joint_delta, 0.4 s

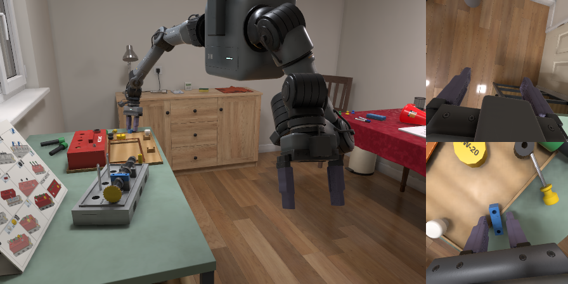R joints 72 87 -134 58 -22 36 -138, 223 -759 31, 16 13 -98, 64 -77 0, 34. L joints -25 18 41 134 46 -108 9, 221 595 227, 16 41 -90, 98 -19 9, 94. Torso joints 576. Base. Camera 634 980 511, -45 -84 -31, -88 47 1

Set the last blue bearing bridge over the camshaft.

R500500500500499500500486
